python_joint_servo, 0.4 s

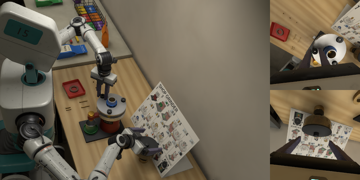R joints 74 56 -89 114 -153 41 -118, 603 -155 157, 78 33 -53, -39 92 0, 128. L joints 104 38 -94 113 -77 90 127, 397 130 205, 0 0 -100, 79 -61 0, 32. Torso joints 311. Base. Camera 171 -1042 1434, 23 68 -70, 97 -21 12
right.servo_j([1.284, 0.971, -1.562, 1.990, -2.673, 0.717, -2.053])
right.gripper.move(0.128)
left.servo_j([1.824, 0.658, -1.638, 1.970, -1.350, 1.573, 2.216])
left.gripper.move(0.032)
torso.move(0.311)
base.move(0.000, 0.000, 0.000)

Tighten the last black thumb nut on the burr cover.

left.servo_j([1.821, 0.657, -1.636, 1.968, -1.351, 1.575, 2.201])
left.gripper.move(0.000)
